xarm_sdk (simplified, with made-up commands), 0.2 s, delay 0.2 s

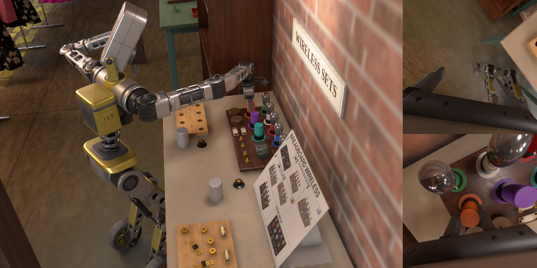R 621 -215 79, 7 -7 -99, -70 -72 0, 36. L 288 370 193, 0 0 -100, 0 -100 0, 110. Base. Camera -650 -1531 1216, 48 66 -58, 78 -63 -7
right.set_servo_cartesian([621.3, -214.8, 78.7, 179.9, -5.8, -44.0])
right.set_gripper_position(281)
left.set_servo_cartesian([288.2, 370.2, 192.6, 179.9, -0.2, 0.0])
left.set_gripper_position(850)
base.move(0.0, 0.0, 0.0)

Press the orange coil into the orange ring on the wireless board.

right.set_servo_cartesian([621.3, -214.8, 56.5, 179.8, -5.6, -44.0])
right.set_gripper_position(209)
left.set_servo_cartesian([289.9, 369.7, 192.3, 179.9, 0.0, 0.0])
